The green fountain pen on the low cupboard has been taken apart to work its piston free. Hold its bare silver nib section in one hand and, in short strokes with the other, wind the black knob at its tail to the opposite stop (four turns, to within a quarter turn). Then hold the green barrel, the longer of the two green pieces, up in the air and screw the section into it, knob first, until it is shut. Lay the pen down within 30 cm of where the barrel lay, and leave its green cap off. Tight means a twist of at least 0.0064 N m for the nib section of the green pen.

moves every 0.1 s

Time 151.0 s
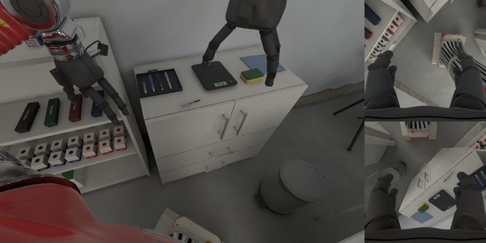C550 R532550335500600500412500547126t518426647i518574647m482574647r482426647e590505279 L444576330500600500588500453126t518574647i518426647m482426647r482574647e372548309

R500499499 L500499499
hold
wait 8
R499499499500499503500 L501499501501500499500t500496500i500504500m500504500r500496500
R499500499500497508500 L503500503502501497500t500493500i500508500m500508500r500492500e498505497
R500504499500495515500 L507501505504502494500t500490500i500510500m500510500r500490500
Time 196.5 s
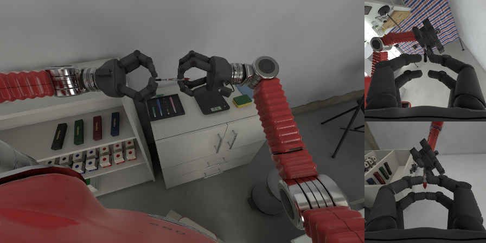C550 R497565349400500497500400501002t518491630i518509631m482506629r482494629e569592274 L484561342600498504496453588012t518514631i518486631m482487630r482513630e363540291

L500496508445501498500
L500498508446501498500
L499499508445501497500
L499500507444501497500
L499502506446502498500
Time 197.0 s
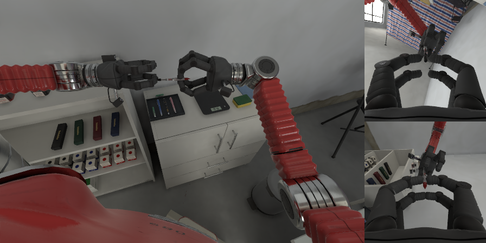C550 R497565349400500497500400501002t518491630i518509631m482506629r482494629e569592274 L484561346600498503498548588012t518514631i518486631m482486630r482514630e364536295

L500504506445502498500
L500505506446501498500
L500506504446501498500
L500506502445501498500e501501505
L500507500445501498500
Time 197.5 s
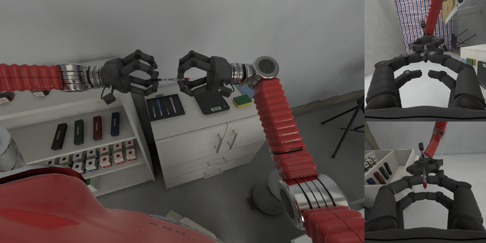C550 R497565349400500497500400501002t518491630i518509631m482506629r482494629e569592274 L484565349600498503502600508012t518514631i518486631m482486630r482514630e366534299

L500506499448501498500
L500506498453501498500
L500504498464501499500
L500502498478501499500
L499500498490500500500
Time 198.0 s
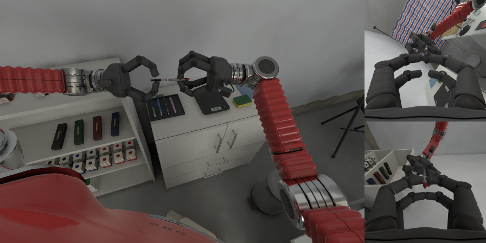C550 R497565349400500497500400501002t518491630i518509631m482506629r482494629e569592274 L484567348600498503503585447012t518514631i518486631m482486630r482514630e367534301

hold
L500499499500500500500
hold
Lt500498500i500502500m500502500r500498500
L499499499501500500500t500495500i500505500m500505500r500495500
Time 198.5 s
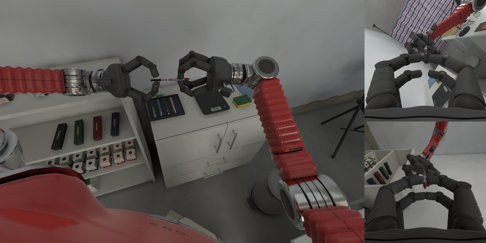C550 R497565349400500497500400501002t518491630i518509631m482506629r482494629e569592274 L484568348600498503503584446010t518513631i518487631m482487630r482513630e367534301

Lt500495500i500505500
L500499499t500496500i500505500m500505500r500495500
Lt500496500i500505500m500505500r500495500
Lt500501499i500500499m500505500r500495500
L500498500502500500500t500500499i500503498m500501499r500498499
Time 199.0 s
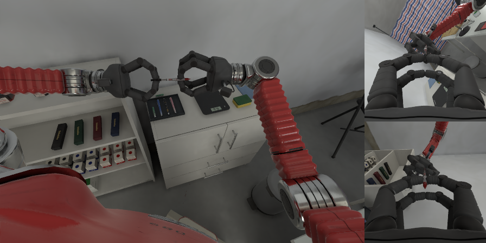C550 R497565349400500497500400501002t518491630i518509631m482506629r482494629e569592274 L484568348600498503503585447003t518509631i518491631m482493631r482507631e367534301

L500498500508499500500t500497497i500506496m500504497r500496497
L500496500517499500500t500494497i500509495m500507495r500493495
L499494501531499501500t500495497
L499492501543499502500t500495497i500508496m500507496
L499491500551499502500
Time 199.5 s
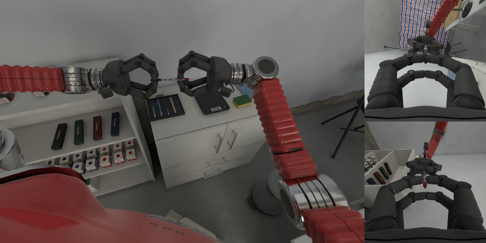C550 R496565349400500497500400501002t518491630i518509631m482506629r482494629e569592274 L484565349600498503502600495000t518508630i518492630m482494630r482506630e366534300

L499491498553499502500
L500491497555499502500t500495497e497505494
L500491496554499502500
L499492494554499502500
L499493493554499502500
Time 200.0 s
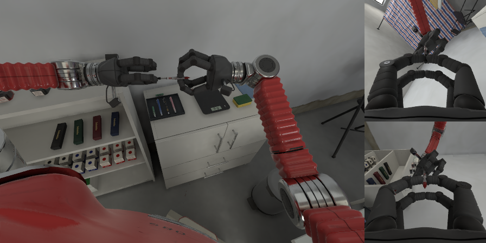C550 R496564349400500497500400501002t518491630i518509631m482506629r482494629e569591275 L484561347600498503499560580000t518508630i518492630m482494630r482506630e365534297

L500495492555499502500
L500496492555499502500
Re500499500 L500498491554499502500e497508491
Re500498500 L500500491554499502500e497510490
L500501491554498502500e498510491
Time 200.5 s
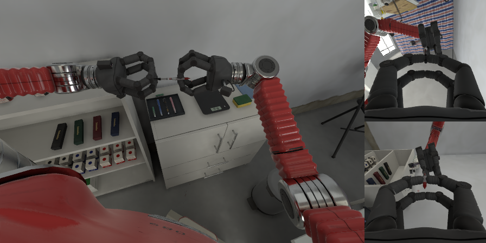C550 R497564349400500497500400500002t518491630i518509631m482506629r482494629e569592275 L484561343600498503497466594000t518508630i518492630m482494630r482506630e364538293

L500503492554498502500e498510491
L500504493555499502500
L500504494555499502500
L500506496552499502500
L500505497548499502500
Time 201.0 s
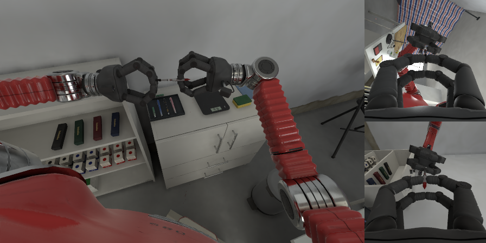C550 R497565349400500497500400501002t518491630i518509631m482506629r482494629e569592274 L485564340600498503497404526000t518508630i518492630m482494630r482506630e363544290

L500504498536499502500
L500502499523499501500
L499501499511500500500
hold
hold
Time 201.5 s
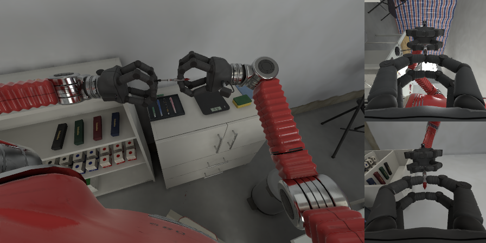C550 R497565349400500497500400501002t518491630i518509631m482506629r482494629e569592274 L485566340600498503498400497000t518508630i518492630m482494630r482506630e363547289

hold
hold
L500498500t500496498i500507497m500505497r500495497
L500498500499500500500t500499499i500502499m500502499r500498499
Lt500501500i500499500m500499500r500501500
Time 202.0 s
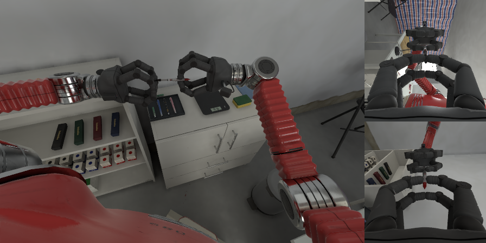C550 R497565349400500497500400501002t518491630i518509631m482506629r482494629e569592274 L485565340600498503498400498001t518509630i518492631m482494630r482506630e363547289

L499498499499500500500
L499497499493500500500t500501500i500499500m500499500r500501500
L500496499484500499500m500499500r500501500
L500494500471501499500t500503500i500497500m500497500r500503500
L500493502459501499500t500504500i500495499m500495500r500506500e500493503
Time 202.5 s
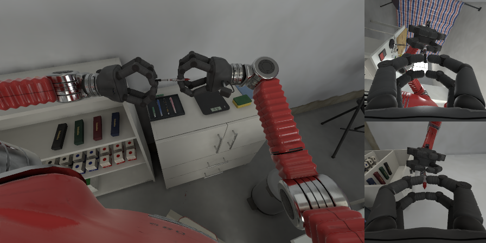C550 R497565349400500497500400501002t518491630i518509631m482506629r482494629e569592274 L484564340600498503498404528007t518512631i518489631m482491630r482509630e363545289

L499492503451501498500t500503500i500495499m500495500e500490504
L499492504446501498500i500498500e501488506
L500493505445501498500e501488507
L500494506445501498500
L499496507445501498500
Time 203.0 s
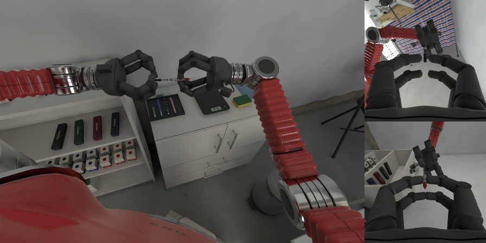C550 R497565349400500497500400501002t518491630i518509631m482506629r482494629e569592274 L484561343600498503497469595012t518514631i518486631m482487630r482514630e363539292

L499497508446501497500
L500499508446501498500m500499500
L500501507446501498500
L500502506444501498500
L499503506446501498500
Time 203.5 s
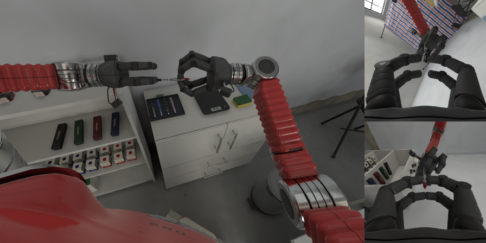C550 R497565349400500497500400501002t518491630i518509631m482506629r482494629e569592274 L484562347600498503499562578012t518514631i518486631m482486630r482514630e365535296

L499505505446501498500e503500507
L500506504445501497500e502502506
L500506502446501497500
L500507501445501498500
L500507499447501498500
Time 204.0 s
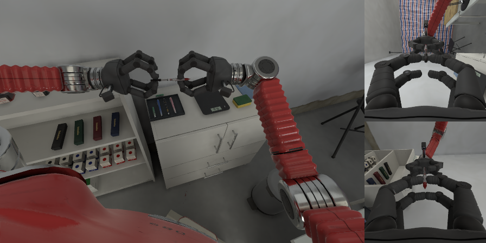C550 R497565349400500497500400501002t518491630i518509631m482506629r482494629e569592274 L484565349600498503502600502012t518514631i518486631m482486630r482514630e366534300

L500506498451501498500
L500504498463501498500
L500502498477501499500
L500500498489501500500
L499499499496500500500
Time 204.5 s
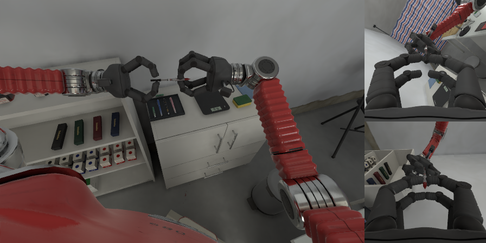C550 R497565349400500497500400501002t518491630i518509631m482506629r482494629e569592274 L484568348600498503504584446012t518514631i518486631m482486630r482514630e367533301

hold
L500499499
hold
Lt500498500i500502500m500501500r500499500
Lt500495500i500505500m500504500r500495500
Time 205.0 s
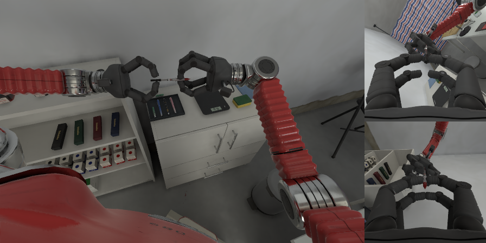C550 R497565349400500497500400501002t518491630i518509631m482506629r482494629e569592274 L484568348600497503504584446010t518513631i518487631m482486630r482513630e367533301

L500499499501501501500t500495500i500505500
Lt500496500i500505500m500505500r500495500
L500499500500500500500t500496500i500505500m500505500r500495500
Lt500502500i500500499
L500499499501500500500i500500499m500505500r500496500
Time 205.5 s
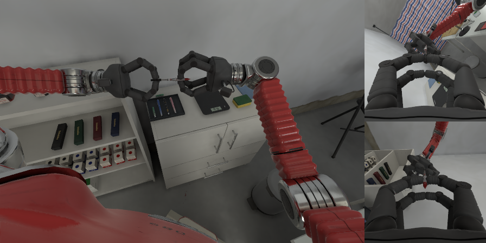C550 R497565349400500497500400501002t518491630i518509631m482506629r482494629e569592274 L484568348600498503503584447003t518510631i518491631m482492631r482506631e367533301

L500498499507500500500t500498499i500504498m500502499r500498499
L500496500516500501500t500495497i500508496m500504496r500495496
L499494501530499501500t500493497i500510495m500507495r500493495
L499493501542499502500
L499492500549499502500
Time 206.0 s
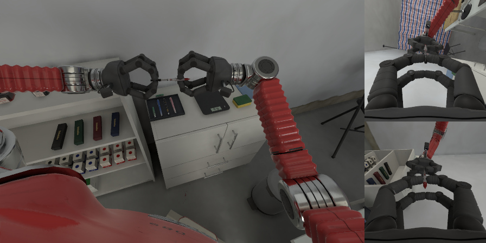C550 R496565349400500497500400501002t518491630i518509631m482506629r482494629e569592274 L484566349600498503502600492000t518508631i518492630m482494629r482505630e367533300

L499490499554499502500
L500490497556499502500e496504493
L500491495554499502500e496506493
L499493494554499502500
L499493494555499502500
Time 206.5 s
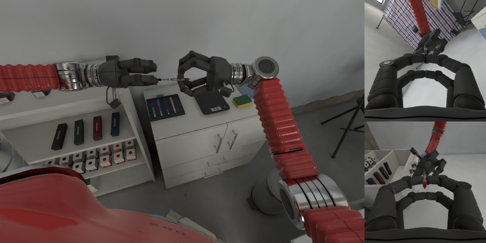C550 R497565349400500497500400500002t518491630i518509631m482506629r482494629e569592274 L484562347600498503499561579000t518508631i518492631m482494629r482505630e365535297

L500495492555499502500
L500496492554499502500
L500498491555499502500
Re500500501 L500499491554499502500e497510491
L500501491554499502500
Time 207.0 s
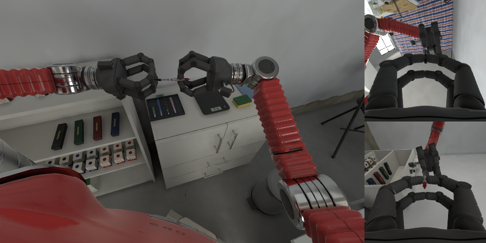C550 R497565349400500497500400501002t518491630i518509631m482506629r482494629e569592274 L484561343600498503496468595000t518508631i518492631m482494629r482505630e364538293

L500502492555499501500
L500504493554499502500
L500505494555498502500
L500506495553498502500
L500506497548499502500
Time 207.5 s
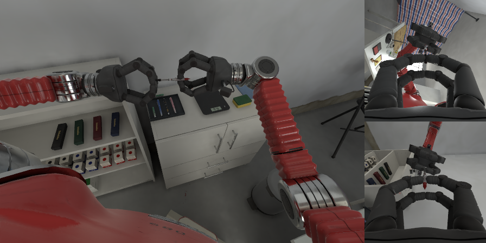C550 R497565349400500497500400501002t518491630i518509631m482506629r482494629e569592275 L485564340600498504497404528000t518508631i518492631m482494629r482505630e363543289

L500504498537500501500e500512497
L500502499524500501500
L500500499512500501500
hold
hold
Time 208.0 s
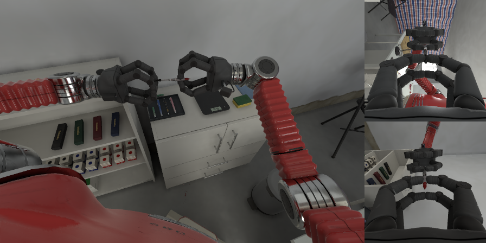C550 R497565349400500497500400501002t518491630i518509631m482506629r482494629e569592275 L485565340600498503498400497000t518508631i518492631m482494629r482505630e363547289

hold
L499499500499499499500t500497498i500505497m500503498r500497498
Lt500501500i500501500m500501500r500499500
L499499500i500499500m500499500r500501500
L499498500499500500500t500501500
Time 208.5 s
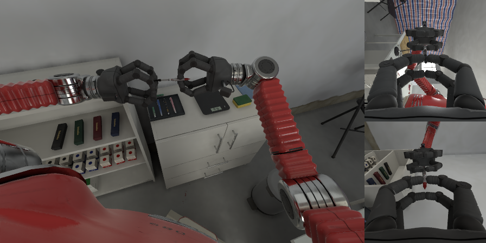C550 R497565349400500497500400501002t518491630i518509631m482506629r482494629e569592275 L484565340600497504497400498003t518510631i518491631m482492630r482507630e363547288

L499498500493500500500i500499500m500499500r500501500
L500497500484501500500t500501500i500499500m500499500r500501500
L500494500471501499500t500505500i500495500m500495500r500505500
L500492501458501498500i500495499m500495500r500506500
L499492502449501498500t500502499i500497499
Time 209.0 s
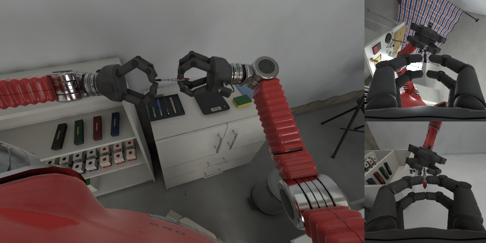C550 R497565349400500497500400501002t518491630i518509631m482506629r482494629e569592274 L484563340600498504496411545012t518514631i518486631m482488630r482512630e363543289

L499492504446501498500m500498501
L499493506445501498500
L500494507446501498500m500499500r500501500
L500495507445501498500m500499500e502494507
L500497507445501498500
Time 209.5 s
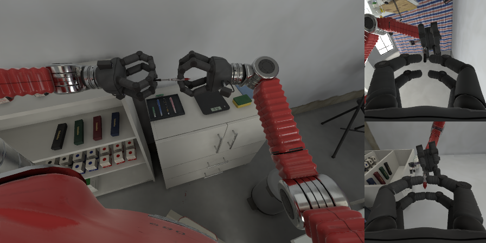C550 R497565349400500497500400501002t518491630i518509631m482506629r482494629e569592274 L484561344600499504496489599012t518514630i518486630m482486630r482514630e363537293

L499499507445501498500
L499501508446501498500
L500502507446501497500
L500503506446501497500
L499504505446501498500
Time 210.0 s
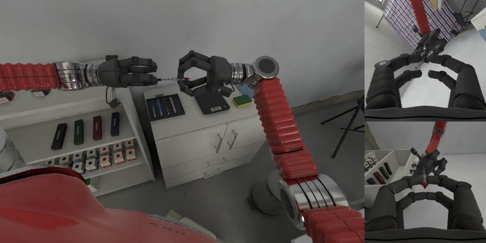C550 R497565349400500497500400501002t518491630i518509631m482506629r482494629e569592274 L484562348600498503499576565012t518514630i518486630m482486631r482514630e365534297

L499506504445501498500
L500507502445501498500
L500507501445501498500
L500506499449501498500e501503504
L500506498451501498500
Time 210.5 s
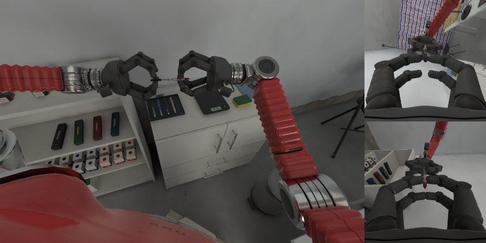C550 R497565349400500497500400501002t518491630i518509631m482506629r482494629e569592274 L484566349600498503502596474012t518514630i518486630m482486631r482514630e366533300

L500504498463501498500
L500503498476501499500
L500500499488500500500
hold
L499499499500500500500
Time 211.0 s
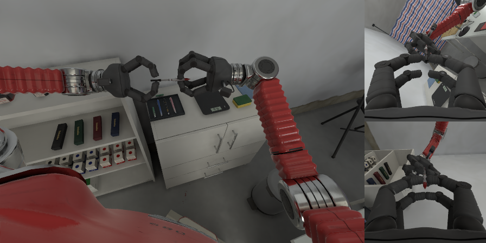C550 R497565349400500497500400501002t518491630i518509631m482506629r482494629e569592274 L484568348600498503503584446012t518514630i518486630m482486631r482514630e367534301

L500499499
Lt500498500i500501500m500502500r500499500
L500499499501500500500t500495500i500505500m500505500r500495500
L500499498
Lt500496500i500505500m500505500r500495500
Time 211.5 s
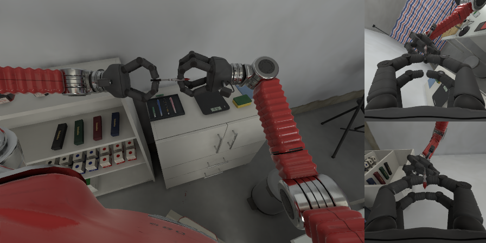C550 R497565349400500497500400501002t518491630i518509631m482506629r482494629e569592274 L484568348600498503503584446003t518509630i518490630m482490631r482510630e367534301

Lt500497500i500505500m500505500r500495500
Lt500502500i500499500m500505500r500495500
L500498499502500500500t500500499i500502499m500501499r500499500
L500498500508500500500t500498498i500505497m500503497r500497497
L500497500516499500500t500495497i500508495m500506495r500494495
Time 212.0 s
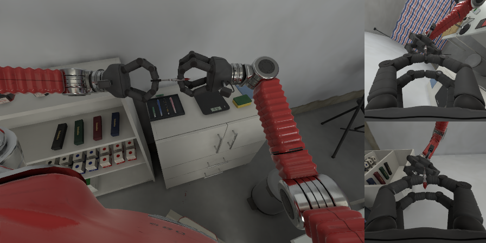C550 R497565349400500497500400501002t518491630i518509631m482506629r482494629e569592274 L484568348600498503503588453001t518509630i518492630m482493630r482506630e367534301

L499494501529499501500m500507495
L499492501542499502500t500495497i500507496m500507496r500494496
L499491500550499502500t500495498r500494497
L500491499553499502500
L500491497554499502500
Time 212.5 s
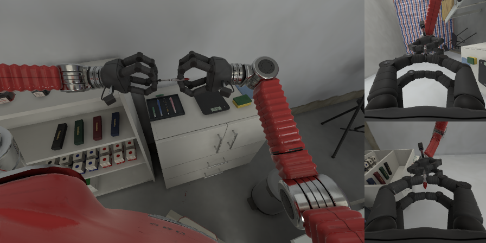C550 R497565349400500497500400501002t518491630i518509631m482506629r482494629e569592274 L484564349600498503501595531000t518508630i518492630m482494629r482506629e366534299

L500491495555499502500
L499492494555499502500e496504492
L499493493554499502500e496507492
L500494492554499502500
L500496492556499502500
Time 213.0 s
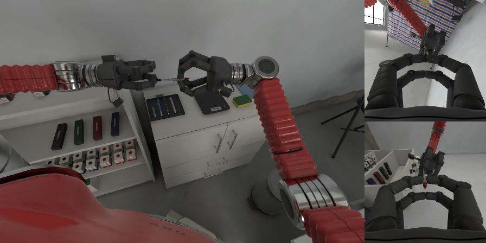C550 R497565349400500497500400501002t518491630i518509631m482506629r482494629e569592274 L484561345600498503497526597000t518508630i518492630m482494629r482506629e364536295

L500498491555499502500
L500499491554499502500
L500501491555499502500
L500503492554499502500
L500504493554499502500e499512493
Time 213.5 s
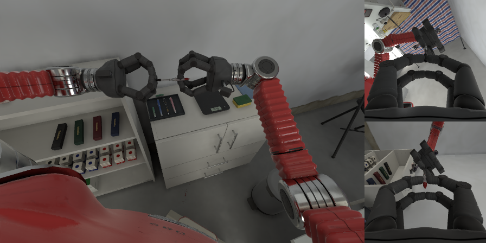C550 R497565349400500497500400501002t518491630i518509631m482506629r482494629e569592275 L484562341600498503497434575000t518508630i518492630m482494629r482506629e363539292

L500505494554499502500e499515493
L500505496552499502500
L500506497549499502500
L500504498537499501500
L500502499524499501500
